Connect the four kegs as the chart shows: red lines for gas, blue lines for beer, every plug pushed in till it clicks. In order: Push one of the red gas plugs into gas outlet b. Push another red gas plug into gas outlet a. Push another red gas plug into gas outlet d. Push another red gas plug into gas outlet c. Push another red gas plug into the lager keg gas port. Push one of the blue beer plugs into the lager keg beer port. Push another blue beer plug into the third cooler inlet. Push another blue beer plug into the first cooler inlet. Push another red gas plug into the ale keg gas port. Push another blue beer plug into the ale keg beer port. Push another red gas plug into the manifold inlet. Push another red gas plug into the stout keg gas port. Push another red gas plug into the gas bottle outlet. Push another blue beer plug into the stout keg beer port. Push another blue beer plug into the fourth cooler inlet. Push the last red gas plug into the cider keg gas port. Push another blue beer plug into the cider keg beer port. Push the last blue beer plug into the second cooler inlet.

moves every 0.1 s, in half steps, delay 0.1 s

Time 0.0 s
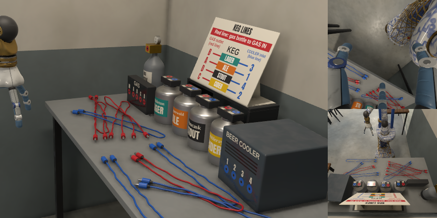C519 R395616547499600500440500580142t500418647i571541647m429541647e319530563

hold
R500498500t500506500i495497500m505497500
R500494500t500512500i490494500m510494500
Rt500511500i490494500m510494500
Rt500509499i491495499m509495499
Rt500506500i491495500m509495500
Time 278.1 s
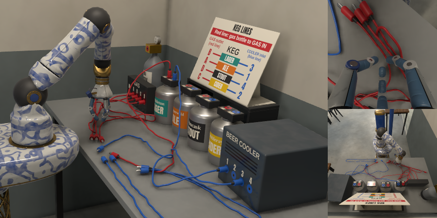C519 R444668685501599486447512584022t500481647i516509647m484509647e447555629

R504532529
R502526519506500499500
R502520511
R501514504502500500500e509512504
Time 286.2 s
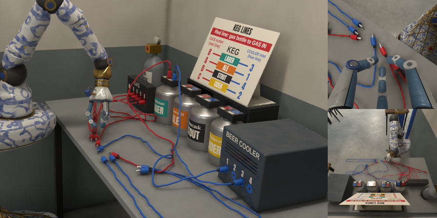C519 R448662647501591459447535577022t500481647i517509647m484509647e403541642

R502568500e551538490
R500552500500500498500
R500536502
R500526500
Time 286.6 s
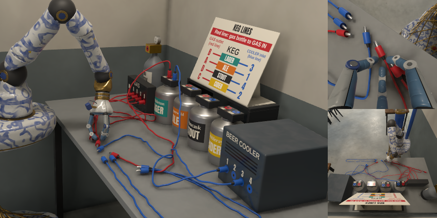C519 R448675647501591459447535577022t500481647i517509647m484509647e414549641

R500516500
R498512498i500501500m497504502
R498510498m494506503
Rm493507504
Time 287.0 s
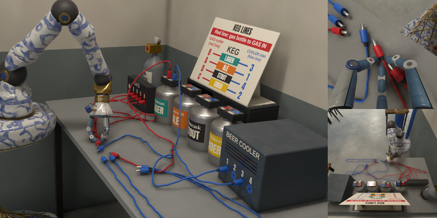C519 R448677647502591459447536577018t500481647i517508646m488504644e416551641

Rm492509505
Ri500503501m491510505
Rt500503500i498501501m495506505
Rt500505500i496500501m499503504
Rt500505500m500503503
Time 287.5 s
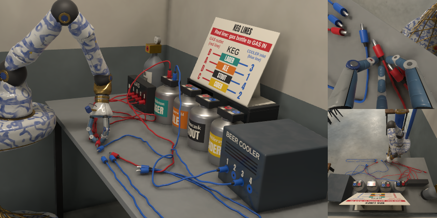C519 R448677647502591459447536577016t500482647i516508646m488504644e417551641

Rt500505500i495499500m501502503
Rt500505500i495500500m501502502
Rt500505500i496500501m501502503
Rt500505500i495500501m501502503
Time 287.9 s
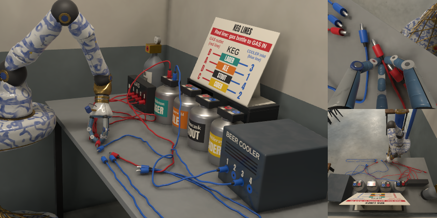C519 R448677647502591459447536577008t500488647i514505646m492502644e417551641

Rt500506499m502501502
Rt500507499i498502500m503501502
Rt500508499m499503501
Rt500508499
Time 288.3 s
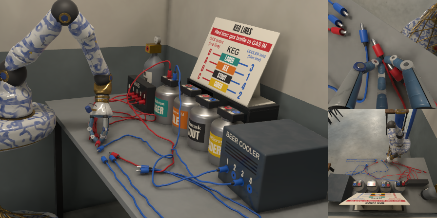C519 R448677648502591459447536577004t500491648i515505647m494502646e417551642

R499508496t500507498i496502499m500502501
Rt500506496i492499497m505499499
Rt500509494i488496495m509496496
Rt500512493i485494493m511494494
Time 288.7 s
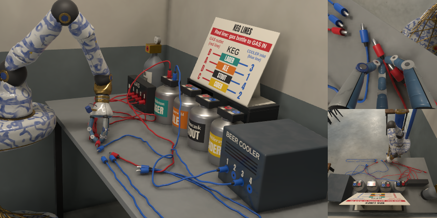C519 R449677647502591459447536577004t500493649i515506647m494503645e417551641

R498498498
R498486498
R500464500t500509495i488496495m508496496
R501444504i489496496m507496497
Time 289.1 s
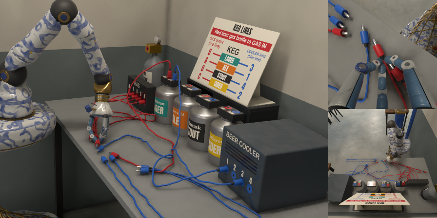C519 R448675647502591459447535577003t500494648i514506647m495503645e416550641

R500432510t500507497i491497497m504498498
R500430512t500507496i490496496m506497497
R500444512t500508496i489496495m507496496
R498464508t500509495i488495494m508495495
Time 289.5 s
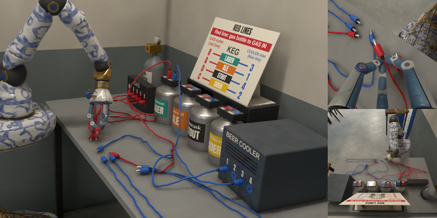C519 R448663649502591459447536577003t500493648i514507647m494503646e406543643

R499484506t500510495i487494494m509494495
R500494502t500507496i490496496m506496497
Rt500507497i491497497m505497498
hold
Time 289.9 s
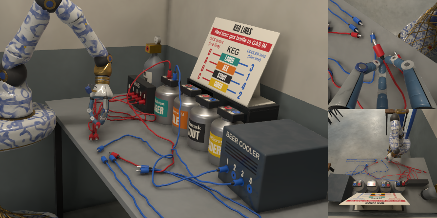C519 R448658650502591459447536577003t500493648i514506647m494503646e402541644

Rm505497497
R504494501
R507482504e495498495
R520466510500504498500
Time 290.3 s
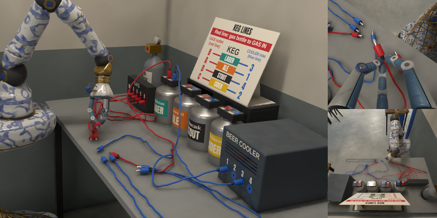C519 R449657650502591459447536577004t500494648i514507648m494504647e402540644

R539446520501516494500
R557430532500528488500
R570422539502542482500t500507496m506496497
R578422540504552472500t500508496i489495495m507496496
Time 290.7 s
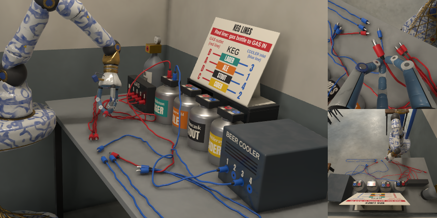C519 R456647654502591459457537582004t500494648i514507648m494504647e401540645

R580424541506556460500t500509495i488495494m508495495
R577426542508556451500t500510495i487494494m509494495
R577426544514558442500t500511494i486493493m510494494
R577430542519556436500t500511494i485493492m511493493
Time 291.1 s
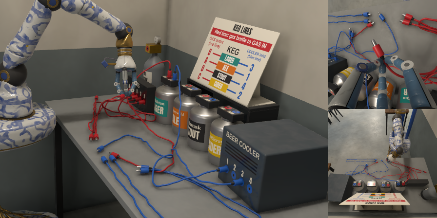C519 R472631663510592461503539592003t500494648i514507648m495504646e402540649

R575430542524552433500
R574434539530548433500e477488514
R572434539536544434500e478488510
R572436539540540435500e480490510
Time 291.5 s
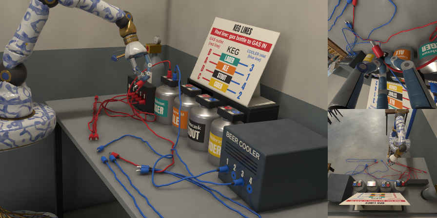C519 R491615673542585468555505584002t500494647i514507647m495504646e398538654

R573434541544534435500
R575434542545526438500
R578434540547518440500
R581438543542510445500
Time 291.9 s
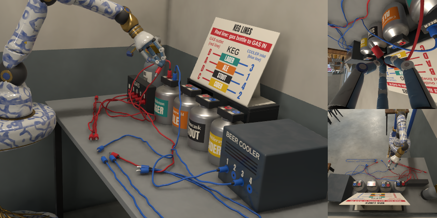C519 R508601682570568479564454562002t500494647i514506647m495504646e395536656

R585448544532500451500t500509495i488495494m508494495
R587478544521492457500t500508496i489496495m506495496
R582528541511488464500t500507496e560534518
R566566536504486470500e567540513
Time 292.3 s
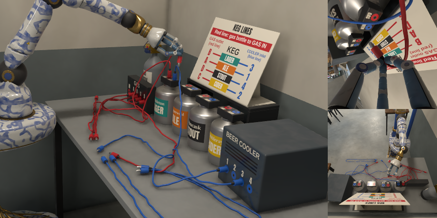C519 R526592691589545490544425549002t500495647i514506647m495505646e400539659

R540582522502490482500
R518572512500494490500
R505552505
R500530502500498498500
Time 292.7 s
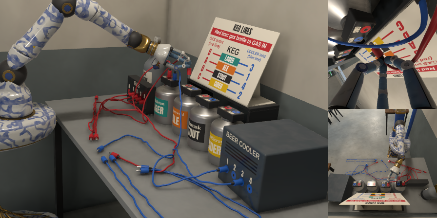C519 R534607695594535496532420551002t500494647i514506647m495505646e412546662

R498512500
Rt500506497i491498496m504496497
hold
hold
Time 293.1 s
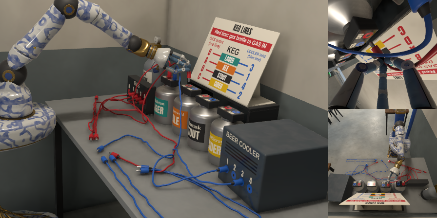C519 R534609696594534497531420551003t500494647i514506647m495505646e414548661

hold
hold
hold
hold
hold
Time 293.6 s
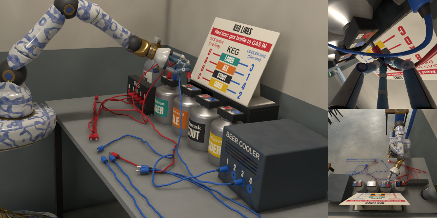C519 R534609696594534497531420551003t500494647i514506647m495505646e414548661

hold
hold
hold
hold
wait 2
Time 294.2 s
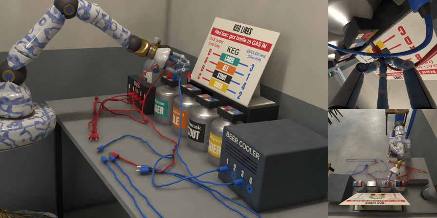C519 R534609696594534497531420551003t500494647i514506647m495505646e414548661

hold
hold
hold
hold
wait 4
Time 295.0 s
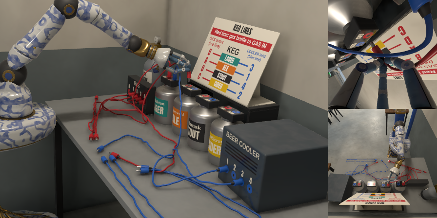C519 R534609696594534497531420551003t500494647i514506647m495505646e414548661

hold
hold
hold
hold
hold
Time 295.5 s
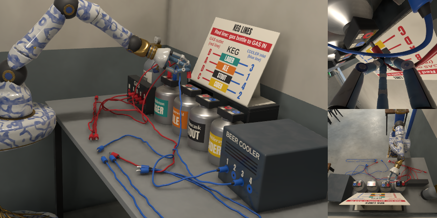C519 R534609696594534497531420551003t500494647i514506647m495505646e414548661

hold
hold
hold
hold
hold
